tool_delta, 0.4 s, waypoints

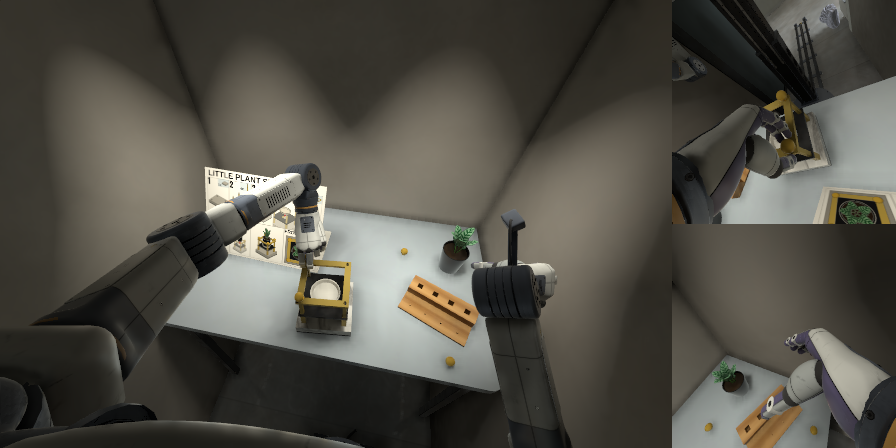R 350 487 310, 6 76 64, 100 0 -10, 96, tips 15 -12 123, 21 106 124, 4 106 125, -13 107 122, -28 104 102. L -83 638 443, 0 100 0, -15 0 99, 26, tips 15 -26 124, 24 -68 125, 7 -67 126, -10 -42 57, -22 -42 52. Base. Camera 1648, 0 75 66, 100 0 0

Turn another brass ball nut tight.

R500500500500501499500t500500500i500500500r500500500 L501500500500499400503t500502500i500499500m500498499r500502505l500502505 B499500500
